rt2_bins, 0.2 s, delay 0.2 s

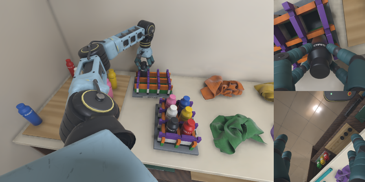R 379 -284 1163, 0 0 -100, 0 100 0, 112, tips 19 -66 131, 19 66 131, -19 66 131, -19 -66 131. L 428 614 1024, 0 0 -100, -60 80 0, 22, tips 18 20 130, 19 -18 130, -19 -21 130, -19 22 130. Base. Head 62 45. Camera 91 74 1454, 33 62 -71, 88 -47 0

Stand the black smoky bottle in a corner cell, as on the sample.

0 128 128 128 128 128 128 0 128 128 128 128 128 128 128 128 128 128 128 128 128 128 126 128 128 128 241 128 128 128 128 128 129 128 128 128 128 128 129 128 128 128 128 128
